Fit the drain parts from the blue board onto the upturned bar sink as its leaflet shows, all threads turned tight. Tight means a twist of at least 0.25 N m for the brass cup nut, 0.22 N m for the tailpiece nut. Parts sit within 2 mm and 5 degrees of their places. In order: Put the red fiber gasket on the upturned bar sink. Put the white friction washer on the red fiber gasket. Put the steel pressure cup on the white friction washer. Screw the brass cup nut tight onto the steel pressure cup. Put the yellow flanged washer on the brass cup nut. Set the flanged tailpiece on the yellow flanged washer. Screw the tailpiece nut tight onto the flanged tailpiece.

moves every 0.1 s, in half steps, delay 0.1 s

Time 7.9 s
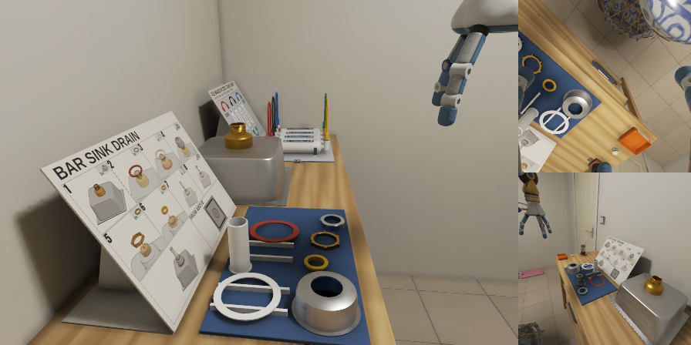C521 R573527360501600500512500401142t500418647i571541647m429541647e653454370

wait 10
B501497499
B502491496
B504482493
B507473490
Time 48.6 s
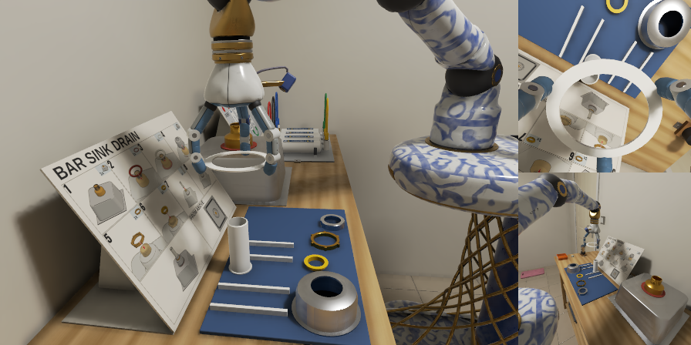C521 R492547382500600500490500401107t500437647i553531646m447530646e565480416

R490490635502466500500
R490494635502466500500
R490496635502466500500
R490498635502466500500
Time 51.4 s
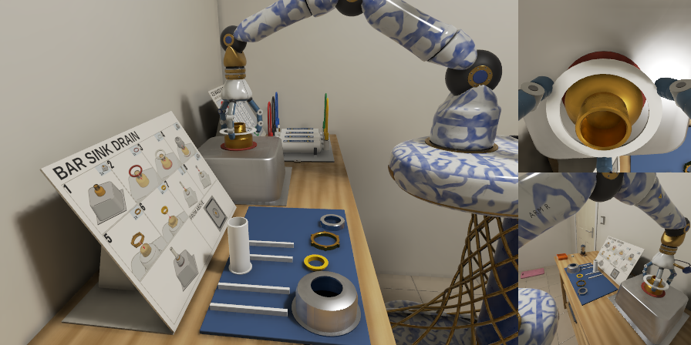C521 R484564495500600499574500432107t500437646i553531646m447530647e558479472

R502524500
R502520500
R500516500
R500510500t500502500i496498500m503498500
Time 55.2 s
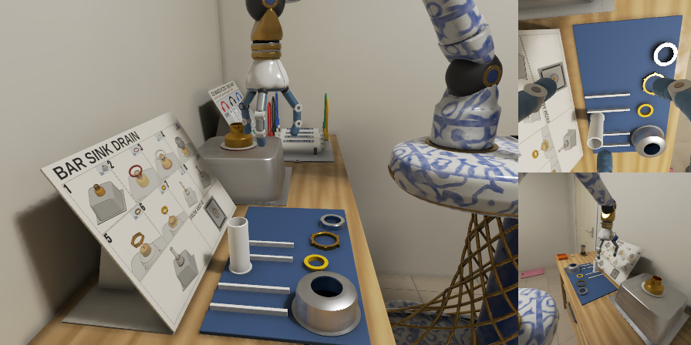C521 R506550422499600500574501432104t500440646i552530647m449530646e579457440

R537552389
R535554389
R533554391
R533558391
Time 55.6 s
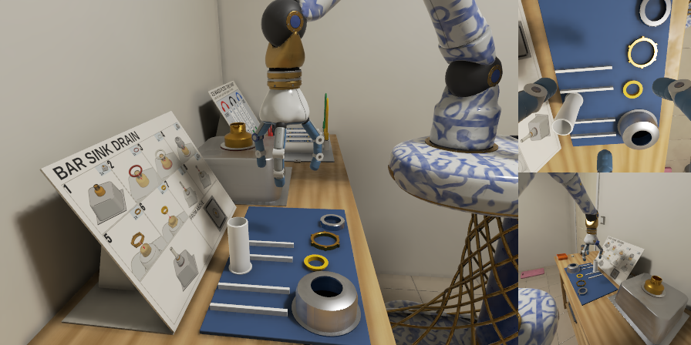C521 R513562397500600501574500432104t500440646i552530647m448530646e577461429

R533558391e495538436
R533558398e497542435
R530556404e497544442
R525548420e496542450
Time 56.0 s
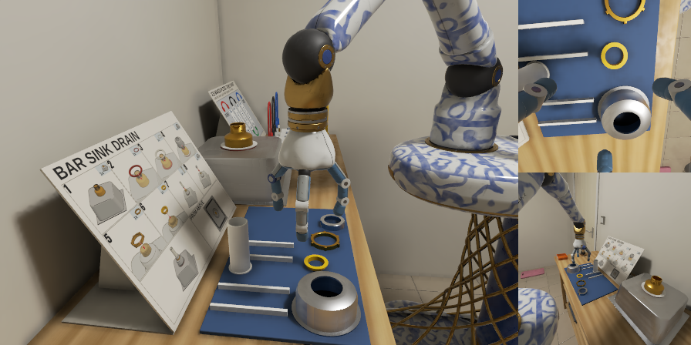C521 R520574374500600501574500432104t500440646i552530647m448530646e575470415

R522540435e500536459
R517532452
R510522467
R505512483
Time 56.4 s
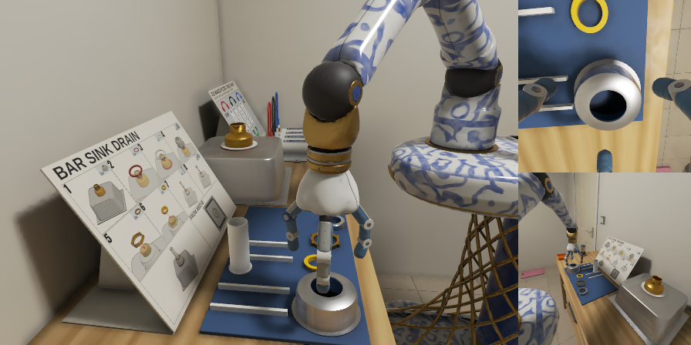C521 R525584359500600501574501432104t500440646i552530647m448530646e575478406

hold
hold
R500498500
R500500500
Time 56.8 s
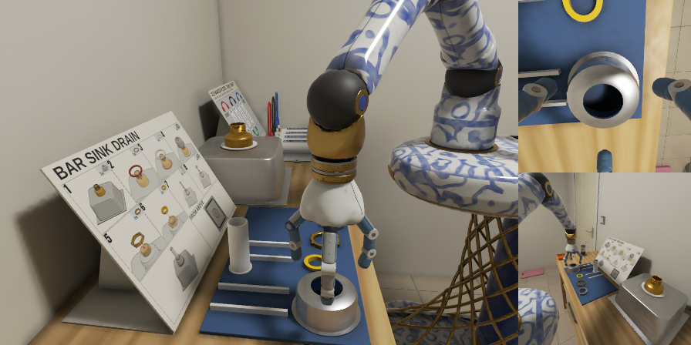C521 R525585356500600500574500432104t500440646i552530647m448530646e574480404

R498512500
R498526500
R498532498
R498530498
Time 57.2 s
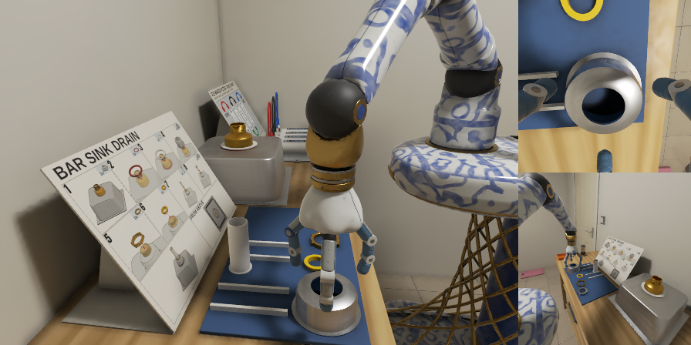C521 R525589356500600500574500432104t500440646i552530647m448530646e574481404

R498526500
R498522500t500504500i498499500m503498500
R500518500t500506500i496498500m505497500
R500514502
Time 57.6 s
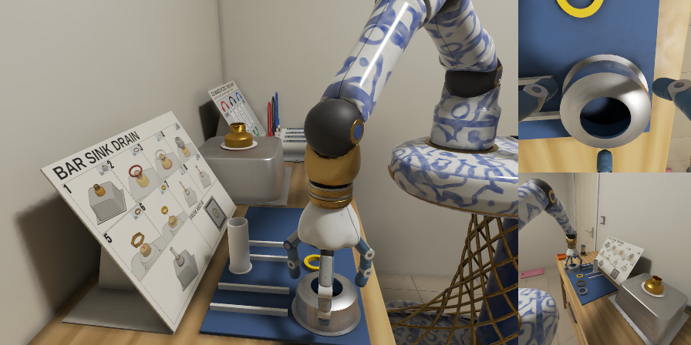C521 R525594356500600500574500432101t500442646i551530647m450529646e572485403

Ri496498500m505497500
Ri496497500m505497500
R500500500t500501500i496497500m501500500
Rt500502500i501500500
Rt500498500i500501500m499500500
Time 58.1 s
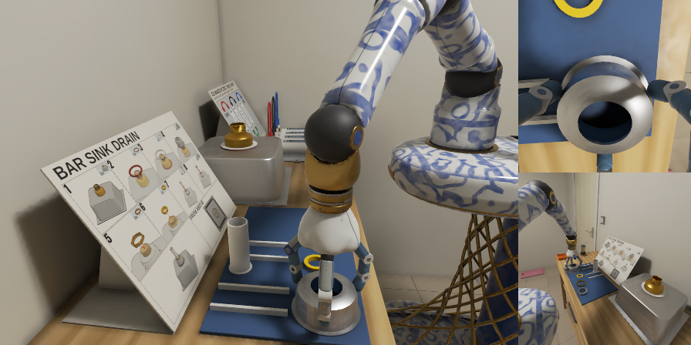C521 R525596356500600500574500432093t500446646i547527647m453527646e572486402

Rt500503500i494497500m507496500
Rt500508500i487493499m513492499
Rt500512499i483490498m517490498
R500496500
R500478502
R499456504
R494444522
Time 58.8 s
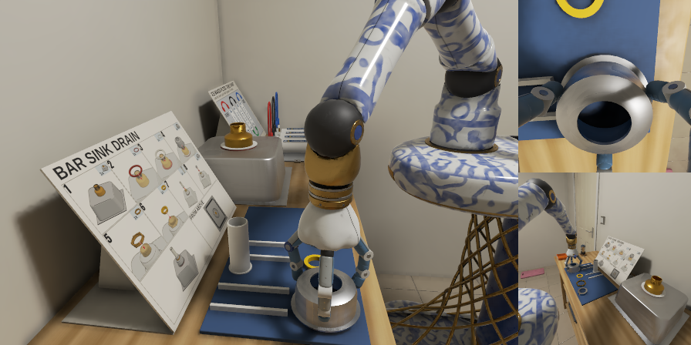C521 R525593356500600500574500432089t500447646i546526646m455526646e572485403

R486442544
R481440567
R474438587
R469440600e507450558
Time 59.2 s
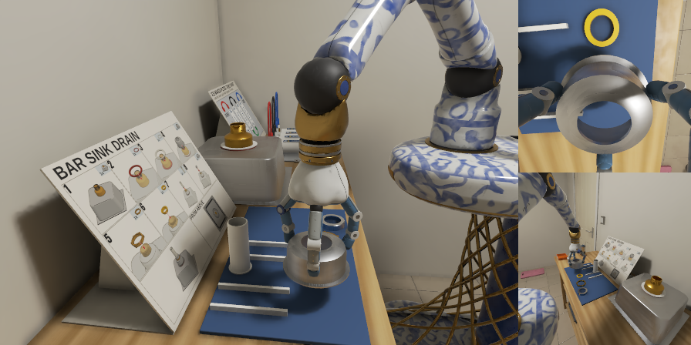C521 R521580367500600500574500432089t500447646i546526646m455526646e573475410

R466442607
R467446609
R465448613
R465452613
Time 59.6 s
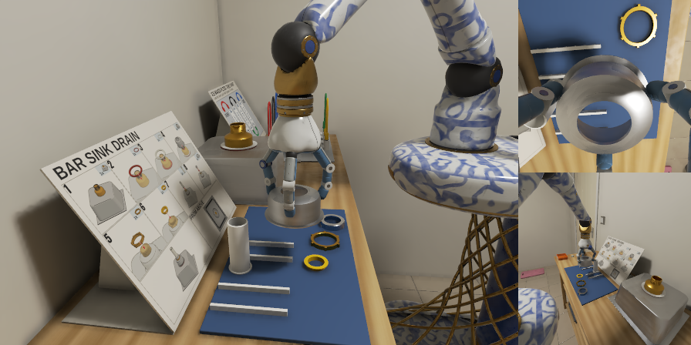C521 R515568391500600500574500432089t500447646i546526646m455526646e575465424

R465454613
R466456615
R466458615
R466460615e502490540
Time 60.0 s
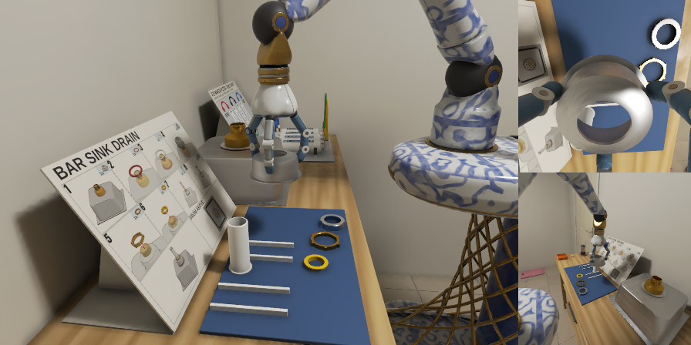C521 R508558416500600500574500432089t500447646i546526646m455526646e576459437

R464462615
R464464617
R465468619
R465470619
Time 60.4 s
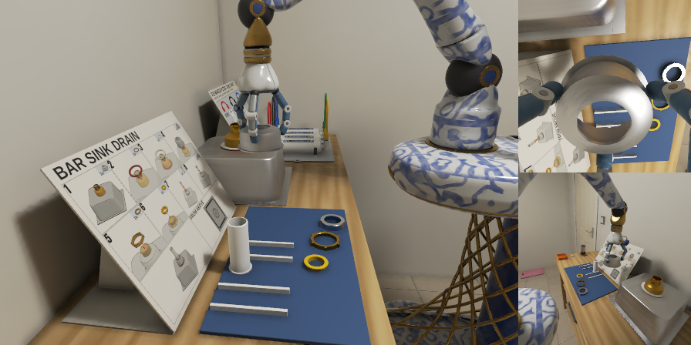C521 R500550441500600500574499432089t500447646i546526646m455526646e576458446

R464474617
R465478619
R465482619500500502500
R466486615
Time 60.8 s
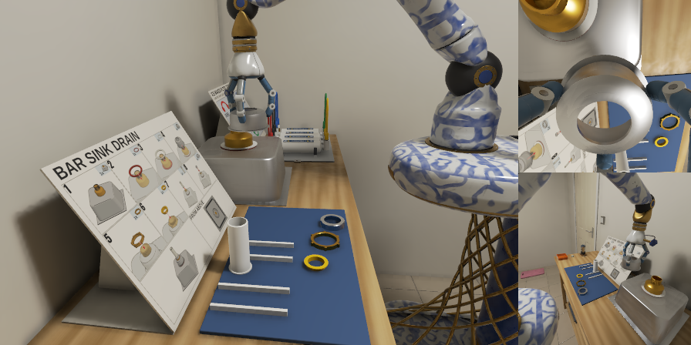C521 R493545467501600500574499432089t500447646i546526646m455526646e571462457

R468494606
R471502591
R476506576
R485508556
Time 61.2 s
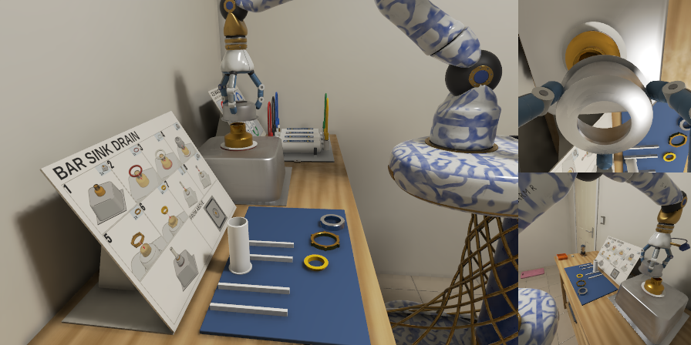C521 R486544489500600499574499432089t500447646i546526646m455526646e564470467

R489510539
R494506520
hold
R500498500
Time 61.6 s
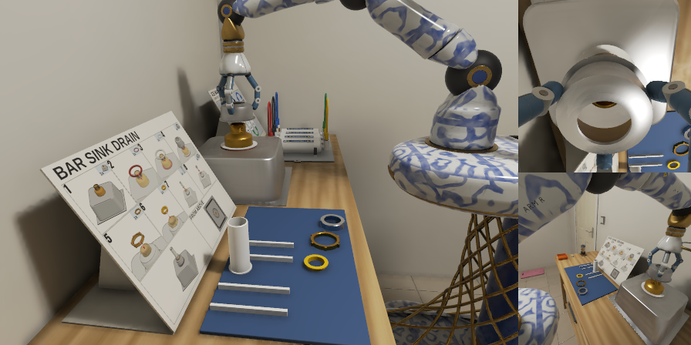C521 R484546496500600499574499432089t500447646i546526646m455526646e561475472

hold
R500500500
R502510500
R502520500e498500490
R502532500e494502491
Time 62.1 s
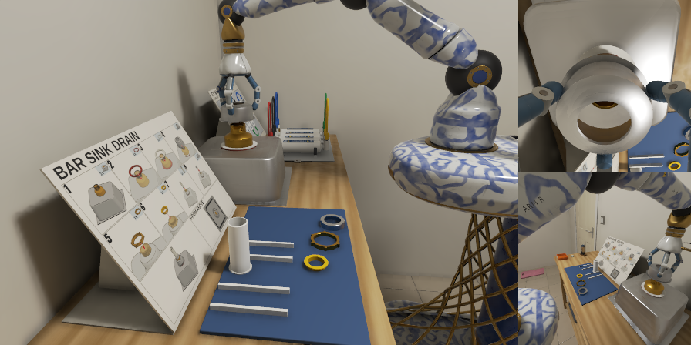C521 R484547496500600500574500432089t500447646i546526646m455526646e561475472

R500538498e495506497
R500542500
R502542502
R502536500
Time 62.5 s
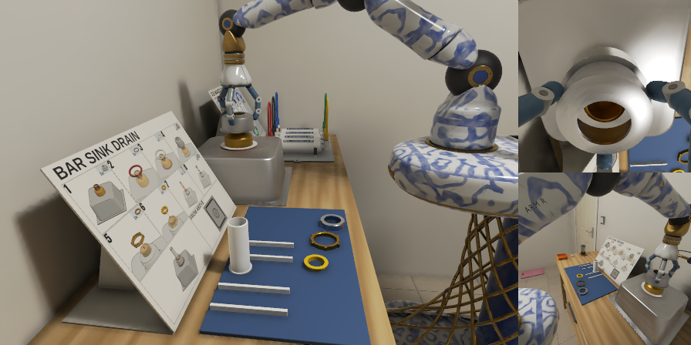C521 R484555496500600500574500432089t500447646i546526646m455526646e560476471

R500530500
R500524500
R500520500
R500516500
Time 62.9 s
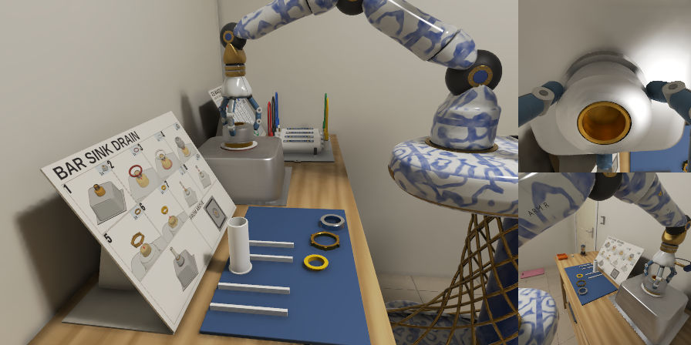C521 R484562496500600500574500432089t500447646i546526646m455526646e559478472

R500514500
R500510500
R500506500t500508500i488494499m511494499
Rt500503500i496498500m504498500
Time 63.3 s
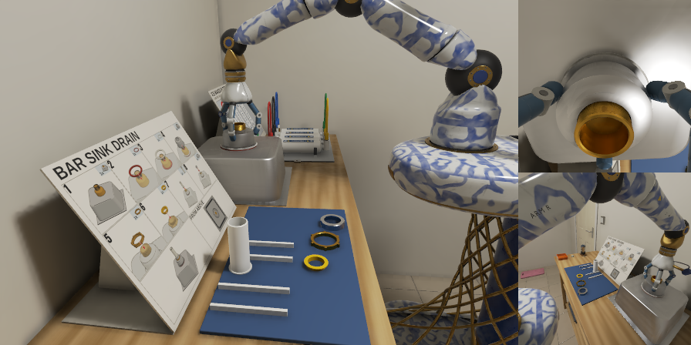C521 R484565496500600500574500432089t500447646i546526646m455526646e558479472

Rt500499500i501500500m499500500
Rt500499500i501501500m499501500
Rt500498500i502501500m499501500
Rt500498500i502501500m498501500
Rt500496500i504502500m495503500
Ri502502500m496502500
Rt500498500
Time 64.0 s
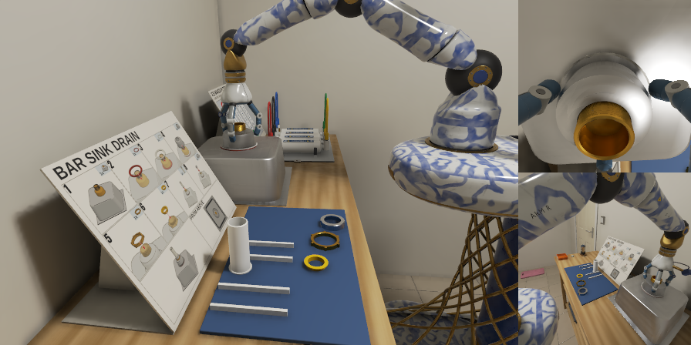C521 R484566496500600500574500432097t500443646i549528646m452527646e558479472

hold
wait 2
R502478500
R502454500
R503442495
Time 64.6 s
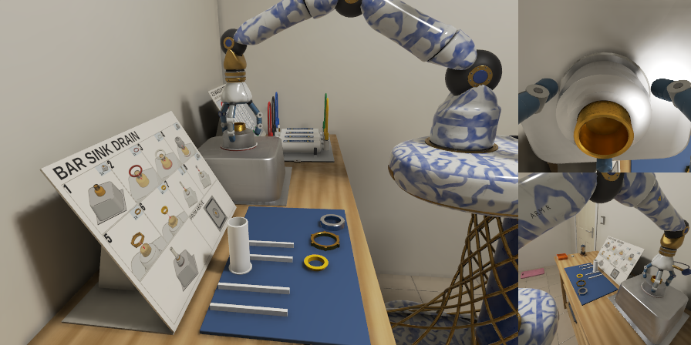C521 R484564496500600500574500432101t500441646i550529646m450529646e559478472

R507442486
R516454468
R529472449t500504500i497498500m503499500
R541492429t500510500i492495500m508496500
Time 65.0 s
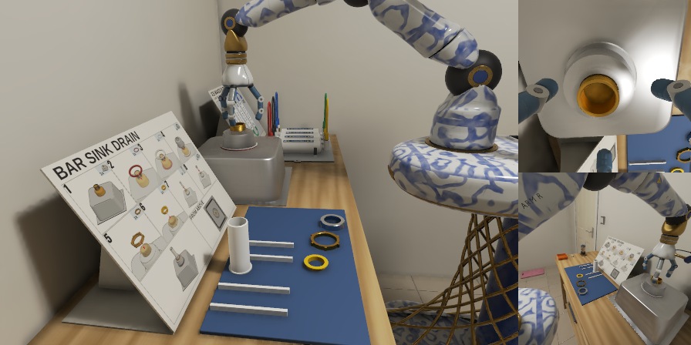C521 R486552492499600500574500432101t500441646i550529646m450529646e562472469

R548506413500498498500t500513500i489494500m511494500
R553520400i490494500m511494500
R557530395i496497500m504497500
R559538395t500504500i496498500m504498500
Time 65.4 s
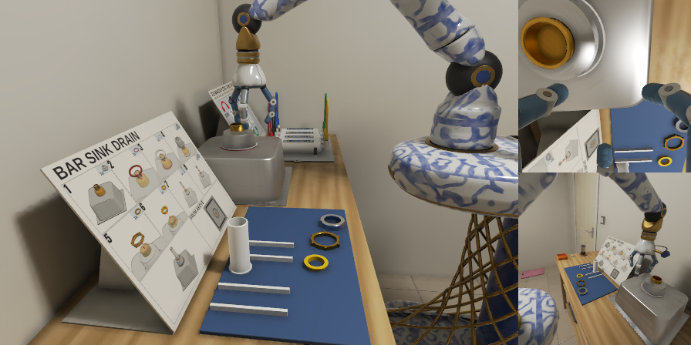C521 R496553474500600500574500433078t500453647i541524646m459524646e571462461

R559542395500498500500i496498500m504498500
R557546397t500501500i498499500m502499500e521484453
R557550399500498498500t500503500i496497500m504497500
R555554399t500501500i501500500m499500500
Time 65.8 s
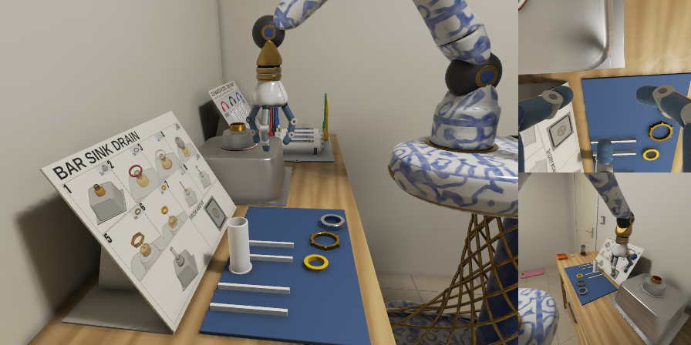C521 R508563451499600500575501434070t500457647i537521646m463521647e577457451

R556556401t500500501i501500500m499500500
R556558401t500499500
R554560404
R551562408498498500500
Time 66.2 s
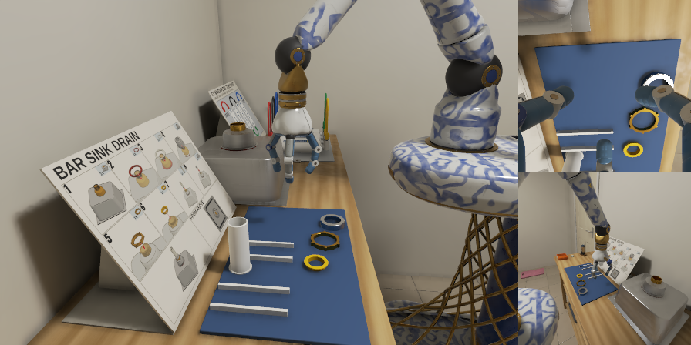C521 R520575429500600501575501434070t500457647i537521646m463521647e578457442

R546558415
R539554429
R531546443
R524536458
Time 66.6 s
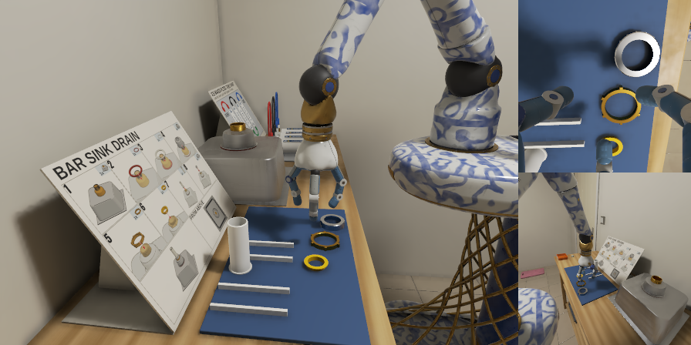C521 R530588411500600500576500435070t500457647i537521646m463521647e576461431

R517526472
R507514486
hold
R500500500
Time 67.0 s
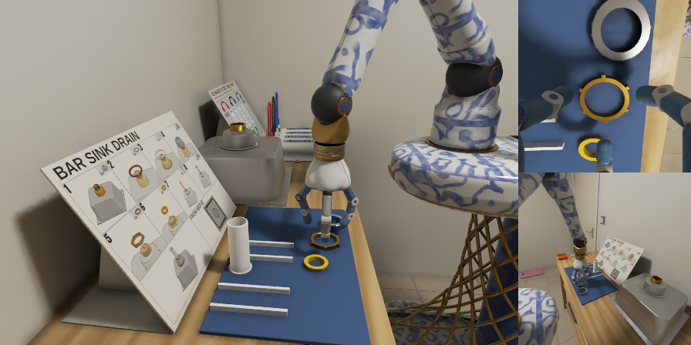C521 R534594404500600500576500435070t500457647i537521646m463521647e574465426

hold
R500500500500504500500
R500508500500526500500
R500516502500550500500e501510475
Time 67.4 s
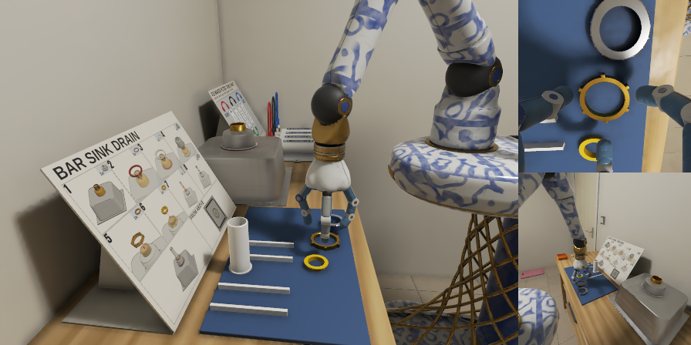C521 R534595404500600500573500432070t500457647i537521646m463521647e574465426

R500520502500560498500e502514471
R500520500500556498500e499514476
R500518500500534500500e497512484
R500516502500512500500t500503500i498499500m503499500e495508493
